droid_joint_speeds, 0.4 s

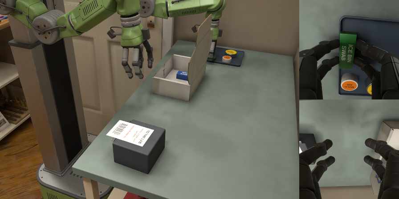R joints -3 -41 89 77 63 -151 -24, 436 -177 168, 17 1 -98, 0 100 1, 58, tips 19 -37 147, 18 37 147, -18 37 147, -18 -37 147. L joints 16 14 41 46 44 -125 -58, 566 332 23, -1 0 -100, -5 100 0, 23, tips 19 16 146, 18 -22 146, -18 -25 146, -18 14 146. Torso joints 753. Base. Camera 775 -931 597, -31 77 -55, 93 38 0

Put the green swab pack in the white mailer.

[0.00, -0.01, 0.00, 0.01, 0.00, 0.00, 0.00, 0.65, 0.000, 0.022, 0.000, 0.000, -0.021, 0.000, 0.000, -0.020, 0.000, 0.000, 0.021, 0.000, -0.10, -0.41, 0.81, 0.02, 0.50, -0.73, 0.58, 0.94, 0.000, 0.000, 0.000, 0.000, 0.000, 0.000, 0.000, 0.000, 0.000, 0.000, 0.000, 0.000, 0.000, 0.000, 0.000, 0.000]
